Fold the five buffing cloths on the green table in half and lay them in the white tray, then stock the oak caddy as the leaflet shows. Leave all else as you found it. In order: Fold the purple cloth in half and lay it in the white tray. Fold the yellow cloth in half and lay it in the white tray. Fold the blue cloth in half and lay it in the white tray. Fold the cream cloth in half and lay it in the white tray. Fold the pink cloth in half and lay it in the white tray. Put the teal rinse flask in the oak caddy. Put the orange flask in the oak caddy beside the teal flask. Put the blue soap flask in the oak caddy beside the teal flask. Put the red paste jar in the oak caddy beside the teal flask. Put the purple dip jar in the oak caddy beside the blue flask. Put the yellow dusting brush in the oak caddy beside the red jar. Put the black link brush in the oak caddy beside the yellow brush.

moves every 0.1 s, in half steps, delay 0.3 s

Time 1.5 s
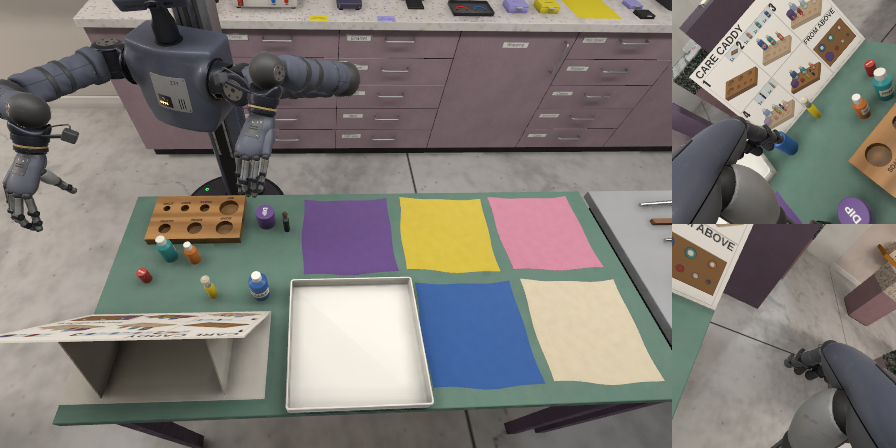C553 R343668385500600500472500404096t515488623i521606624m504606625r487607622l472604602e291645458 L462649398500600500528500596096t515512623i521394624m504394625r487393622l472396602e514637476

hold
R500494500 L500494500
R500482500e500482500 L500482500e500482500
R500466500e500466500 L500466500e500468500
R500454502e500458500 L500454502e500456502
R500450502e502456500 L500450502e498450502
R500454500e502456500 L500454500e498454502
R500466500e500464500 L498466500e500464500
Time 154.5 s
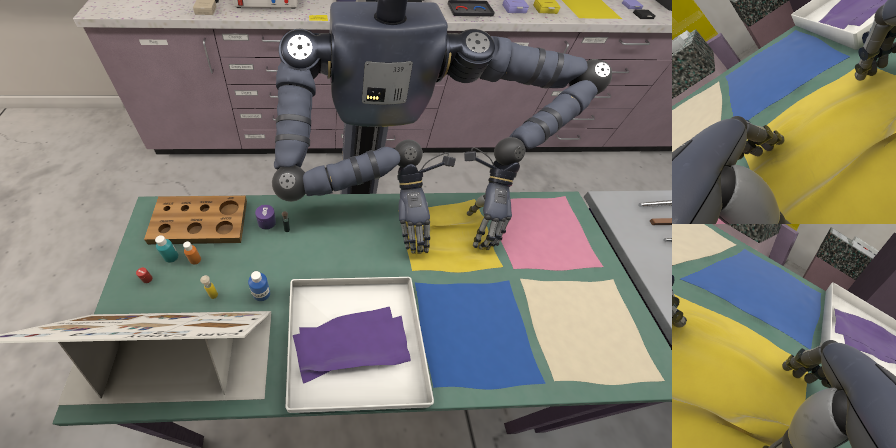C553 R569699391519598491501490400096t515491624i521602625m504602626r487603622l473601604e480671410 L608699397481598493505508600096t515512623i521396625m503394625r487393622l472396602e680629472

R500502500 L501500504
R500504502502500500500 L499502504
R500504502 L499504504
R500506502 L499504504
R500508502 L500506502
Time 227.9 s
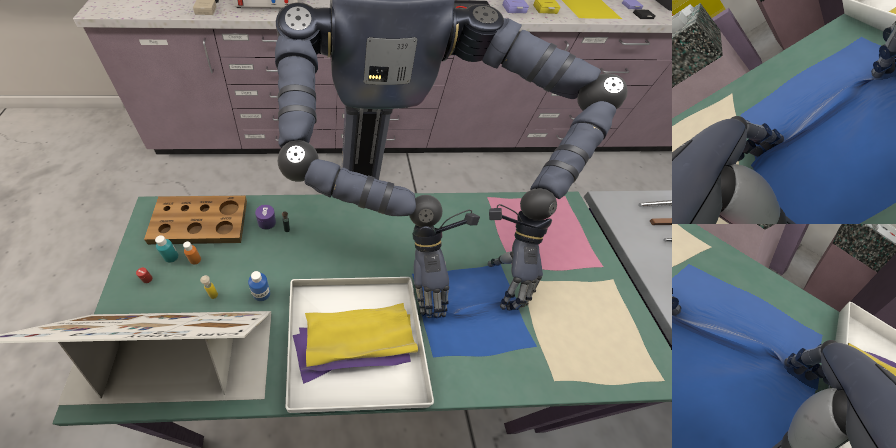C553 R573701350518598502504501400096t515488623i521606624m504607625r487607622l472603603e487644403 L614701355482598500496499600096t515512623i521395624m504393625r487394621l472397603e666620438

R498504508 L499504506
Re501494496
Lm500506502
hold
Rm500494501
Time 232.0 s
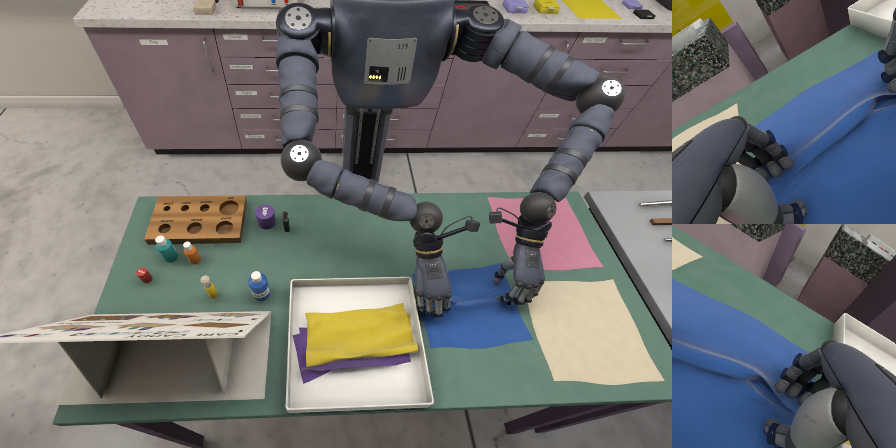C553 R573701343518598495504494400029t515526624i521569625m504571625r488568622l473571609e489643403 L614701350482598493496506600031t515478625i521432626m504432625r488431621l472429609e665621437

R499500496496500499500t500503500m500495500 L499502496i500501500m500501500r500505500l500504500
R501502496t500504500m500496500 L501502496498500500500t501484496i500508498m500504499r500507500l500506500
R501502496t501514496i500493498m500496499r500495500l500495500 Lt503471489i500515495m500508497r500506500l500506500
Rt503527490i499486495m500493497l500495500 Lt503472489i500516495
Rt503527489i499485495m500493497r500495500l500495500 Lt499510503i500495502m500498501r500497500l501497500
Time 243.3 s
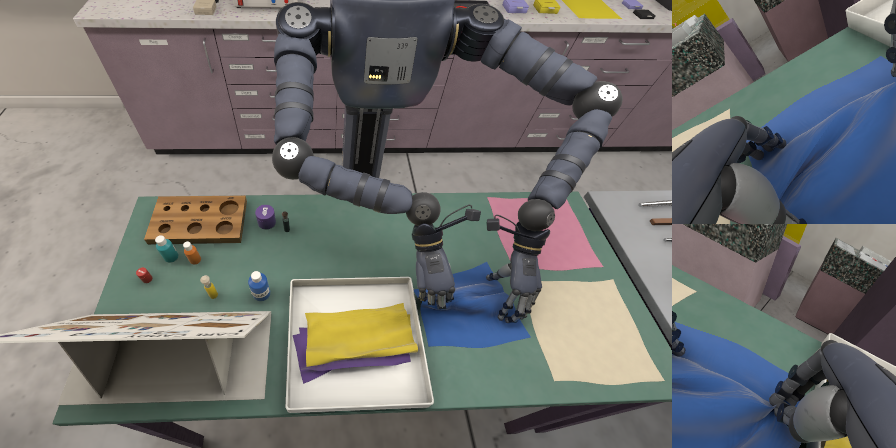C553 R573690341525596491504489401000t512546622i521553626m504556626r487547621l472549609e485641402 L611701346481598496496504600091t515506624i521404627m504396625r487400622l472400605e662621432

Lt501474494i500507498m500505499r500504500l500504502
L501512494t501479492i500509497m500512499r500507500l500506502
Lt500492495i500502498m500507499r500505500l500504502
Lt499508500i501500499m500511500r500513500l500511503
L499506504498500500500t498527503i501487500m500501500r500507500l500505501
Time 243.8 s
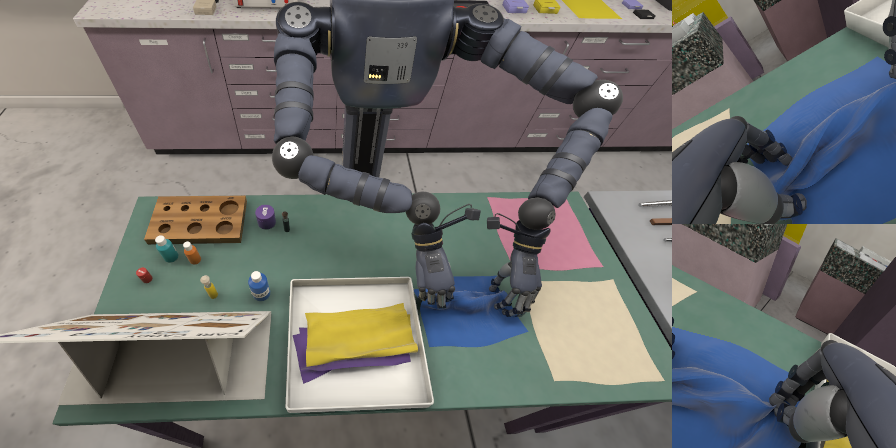C553 R573690341525596491504489401000t512546622i521553626m504556626r487547621l472549609e485641402 L611701347481598496496503600035t517469625i520427627m504412625r487406622l472405607e662621432

Lt498520502i501494500m500506500r500510500l500508501
Lt499522501i500488500m500496500r500497500l500497499
L501506504t499515501i500498500m500500501r500501500l500501500
Lt499518500i500495500m500496500r500496500l500497499
L501506504500500500500t499513500i500501500m500502500r500501500l500502500
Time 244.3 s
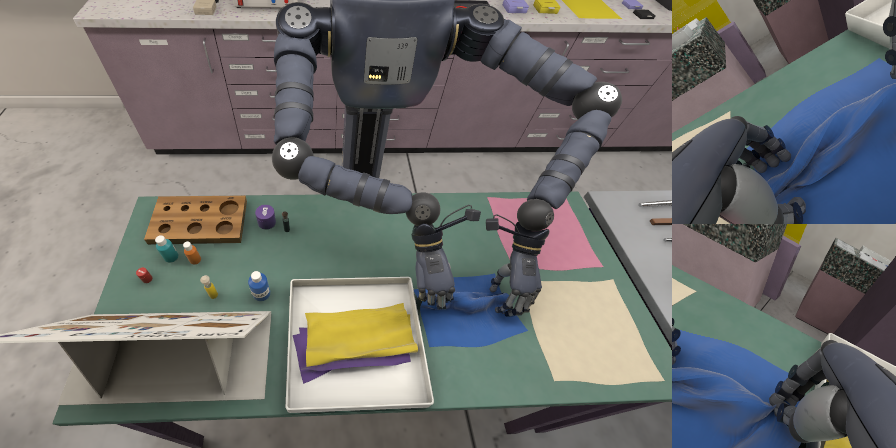C553 R573690341525596491504489401000t512546622i521553626m504556626r487547621l472549609e485641402 L610701346481598494496505600042t516478623i521421625m504420625r487419622l472416610e662622432

Lt499512500m500501500r500501500
Lt499502500i500504500m500504500r500504500l500504500
L501506504498500500500t500492500i500504500m500502500r500506500l501505500
Lt500479498i500510499m500505499l500505500
Lt502467493i499516497m500508498r500504500l500504500
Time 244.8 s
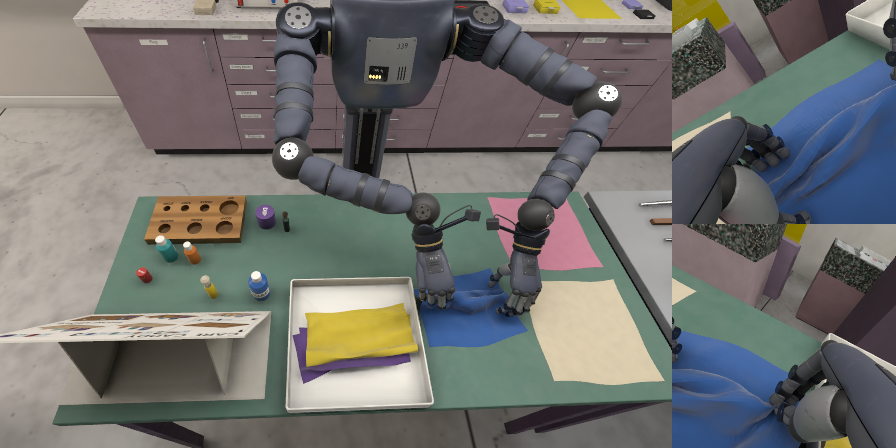C553 R573690340525596491504489401000t512546622i521553626m504556626r487547621l472549609e485641402 L610701346481598494496505600057t516490624i521418625m504418625r487417622l472416609e662622433

Lt502465491i499517497m500510498r500504500l500504500
L500504500498500500500i500513498m500510499r500508500l500507500
Lt500492498i500508499m500508499r500509500l500509500
L501502504498500500500t499502503i500503500m500506500r500511500l500509500
Lt499506504m500504501r500511500l500508500
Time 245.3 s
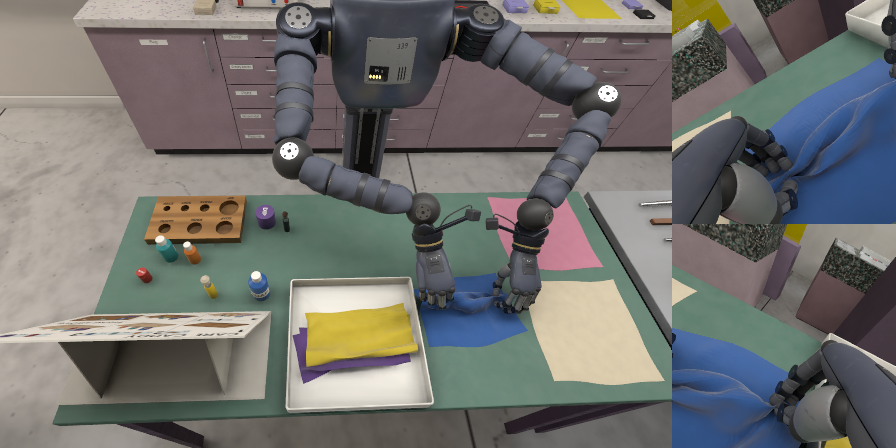C553 R573690340525596491504489401000t512546622i521553626m504556626r487547621l472549609e485641402 L611701346481598493496506600008t517456617i520437623m504429623r488425622l472423609e662622433

L500504502498498502500t499508504i500500501m500502501l500506500
L500504502t499508503m500501501r500507499l500505500
Lt499507503i500498502r500506499
Lt499505502
Lt500504502i500498501
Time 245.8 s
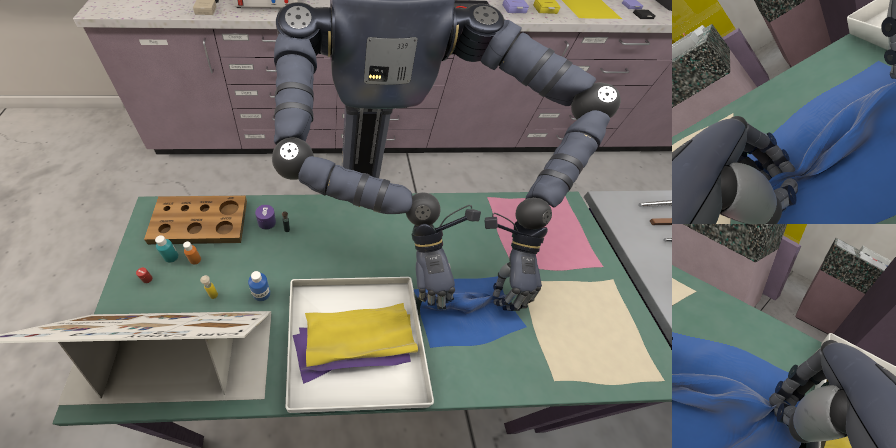C553 R573690340525596491504489401000t512546622i521553626m504556626r487547621l472549609e485641402 L611701346481598490496509599006t516460621i520440623m504437624r487434623l472436609e663623434

Lt500504501m500499501r500501499l500498500
Lt500501501i501500500r500504499l500501500
Lt500495499i500504499m500501500
Lt501490497i500506498m500502499
Lm500503499r500503500l501502500
Lt501486495i500508498m500505499
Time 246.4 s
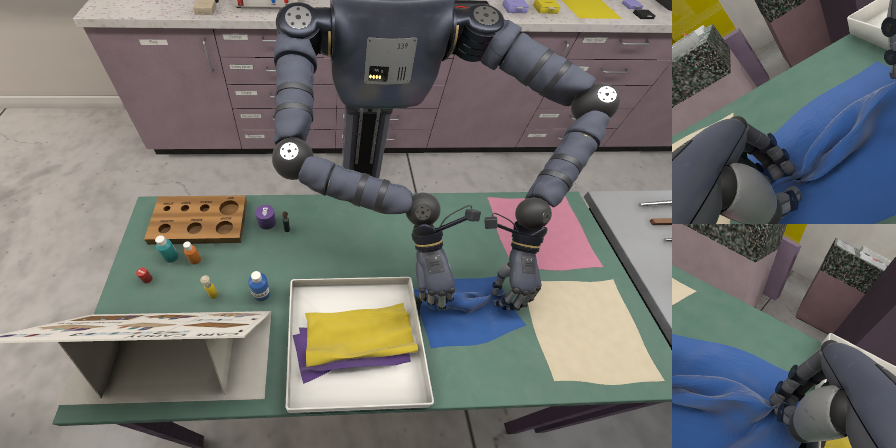C553 R573690340525596491504489401000t512546622i521553626m504556626r487547621l472549609e485641402 L611701346481598490495509599013t516465623i521438625m504436625r487439622l472438609e663623434

Lt502479490i499512496m500507498
Lt503475486i499515494m500508497r501503500l500501500
Lt503473486i499517493m500508497r501504499l500502500
Lt504474486m500508497
Lt504473485i500518493m501509497r500504499
Li500519492m501510496r500504500l500502500
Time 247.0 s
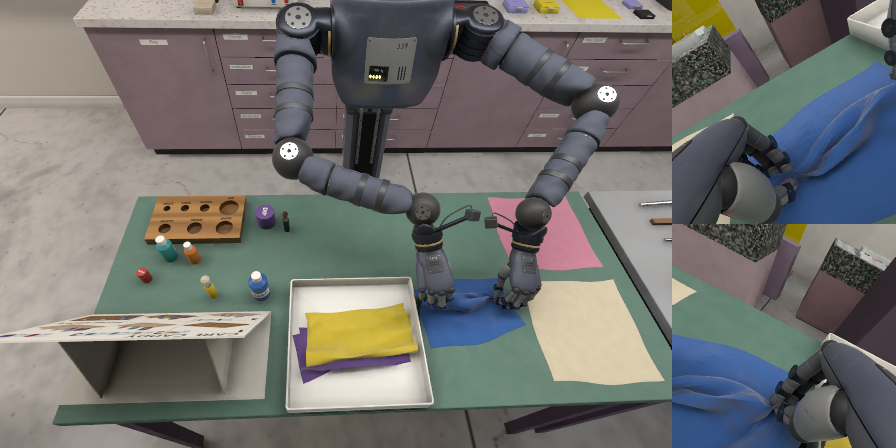C553 R573690341525596491504489401000t512546622i521553626m504556626r487547621l472549609e485641402 L611701346481598490496509599001t516457621i520442624m504440624r487440622l473440609e663623434

Lt504473484
Lt503472484i498520492
hold
Lm500510496
Ll500501500
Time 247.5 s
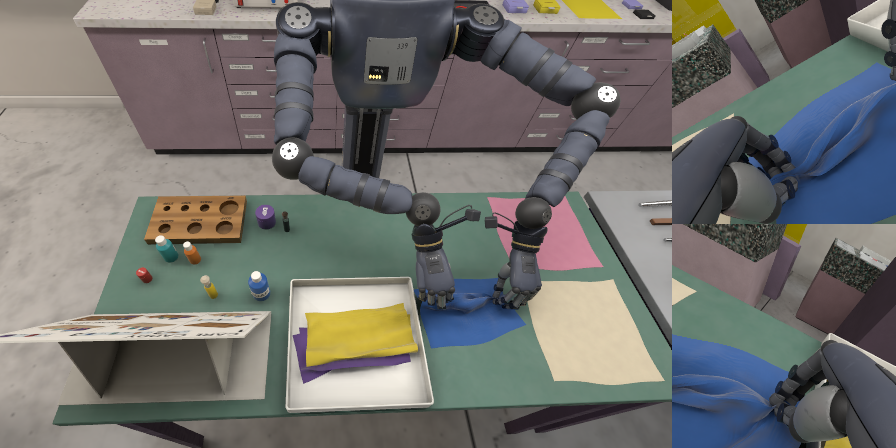C553 R573690341525596491504489401000t512546622i521553626m504556626r487547621l472549609e485641402 L611701346481598490495510599000t517456621i521442625m505441624r488444622l473444609e663623434

Lr500501500
Lt505471484
Lr500501500
hold
L502506502i504521492
L502502500m501511496
L502498500i502521491r500501500
R500500502502500500500 L502490500502500500500t503470483i499522490r500502500l500501500
L502482500502500502500m500511495
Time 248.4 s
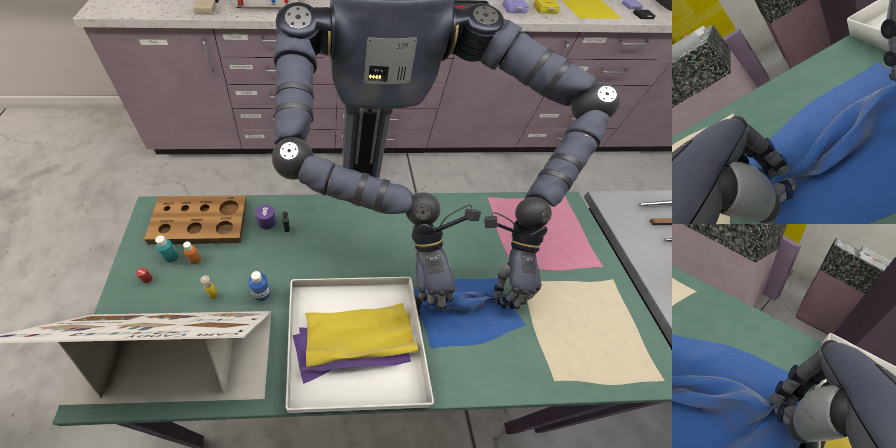C553 R573690341525596491504489401000t512546622i521553626m504556626r487547621l472549609e485641402 L611701346481598490495509599000t515456622i517442625m504441625r487446622l472445609e663623434

R502498502 L502474498t502470483
R500498502 L500470498500500502500l500501500
R500498502502500500500 L500470498500502502500
R500498502 L503474497500502502500
Re501492496 L503476497500500502500i498523490r500501500
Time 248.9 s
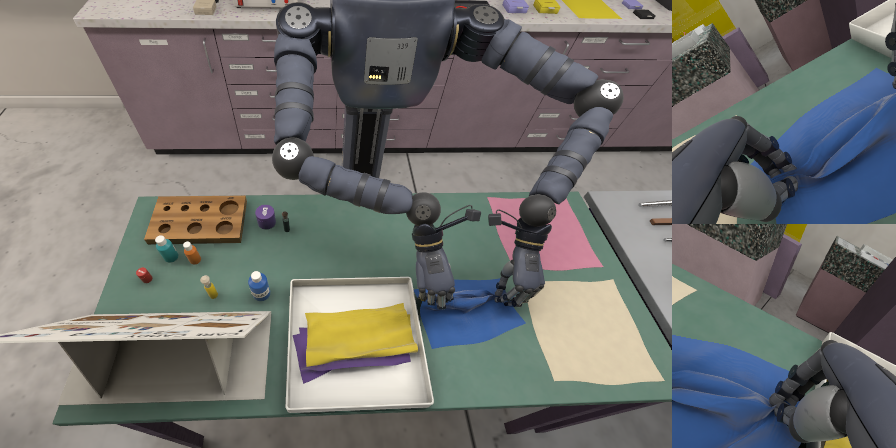C553 R573690341525596491504490401000t512546622i521553626m504556626r487547621l472549609e485641401 L611697346480598491495508600000t517455622i522442626m504443625r487448622l472446609e664621435

R500498502 L500480498
L500486498500500502500
L500492500t503470483l500501500e500490498
Lm501511495
hold
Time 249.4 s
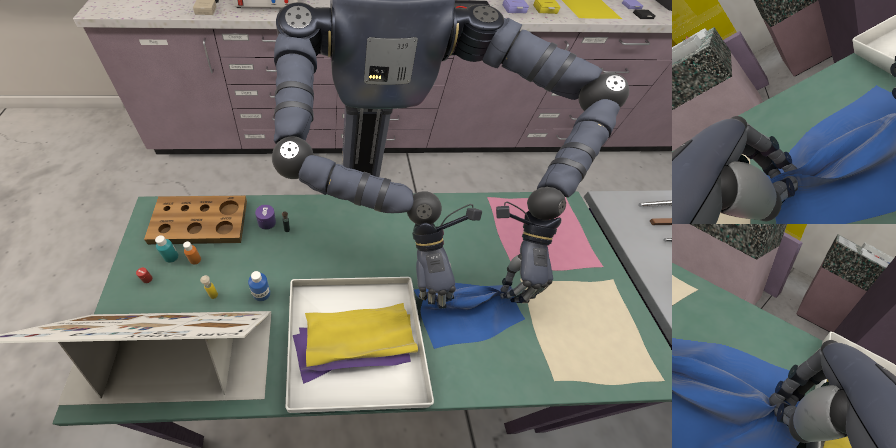C553 R573690341525597492504491401000t512546622i521553626m504556626r487547621l472549609e485640401 L612690345479597491496509600000t517455622i522442626m504442625r487448622l472446609e665618436

Li497524489
Lt503470482
hold
hold
hold
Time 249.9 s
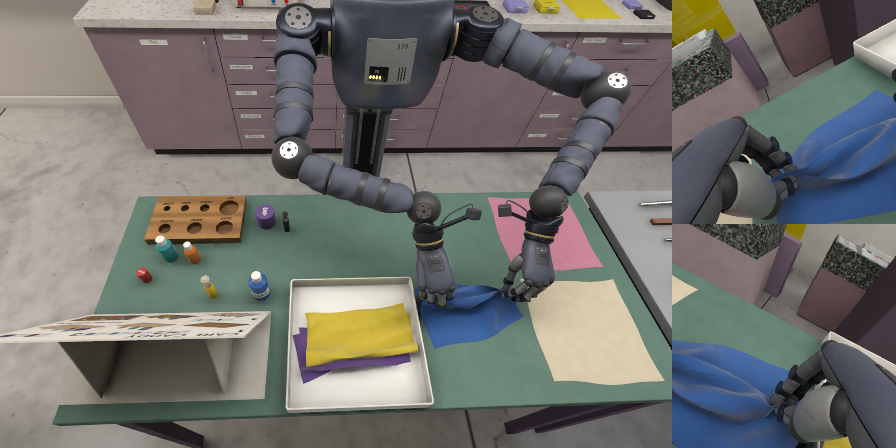C553 R573690341525597492504491401000t512546622i521553626m504556626r487547621l472549609e485640401 L612689345478597490496509600000t517455622i522441626m504443625r487449622l472447609e665616436

hold
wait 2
R500496502 L500494500
R499488504502500502500 L502488500
R498476508 L502476502502500500500
R499466512502500502500 L503466505
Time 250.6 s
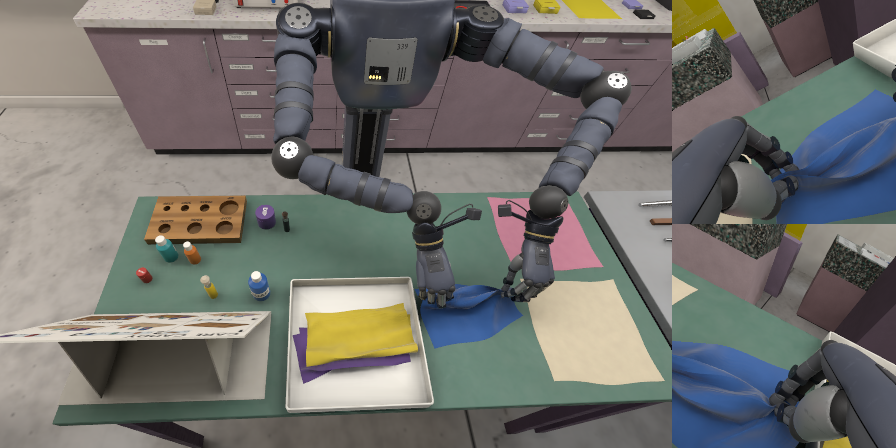C553 R573690341525597492504491401000t512546622i521553626m504556626r487547621l472549609e485640401 L612689345478597491496509600000t518455622i523442626m504443625r488449622l472447609e665616436

R495460515 L504460509502500498500
R492456519502500502500 L501458513
R489458522503500505500 L499456516502500498500
R488460526e485476493 L495458521
R486458528502500502500 L490458527502500498500
